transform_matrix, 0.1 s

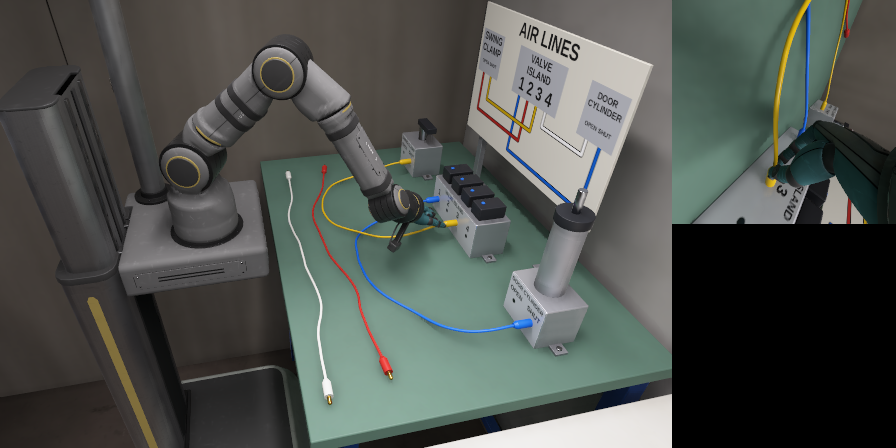R 566 -49 45, 86 -10 -51, 0 98 -18, 0, tips 13 32 105, 14 46 106, 6 36 60. Base. Camera 154 -848 655, 17 80 -58, 98 -21 0
matrix: -0.518 0.004 0.856 0.566 -0.152 0.984 -0.096 -0.049 -0.842 -0.180 -0.509 0.045; gripper: 0.000; thumb: 0.013 0.032 0.105; index: 0.014 0.046 0.106; middle: 0.006 0.036 0.060
base: 0.000 0.000 0.000

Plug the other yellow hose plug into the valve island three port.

matrix: -0.516 0.003 0.857 0.564 -0.152 0.984 -0.096 -0.048 -0.843 -0.180 -0.507 0.045; gripper: 0.015; thumb: 0.013 0.019 0.104; index: 0.013 0.060 0.105; middle: 0.006 0.036 0.062
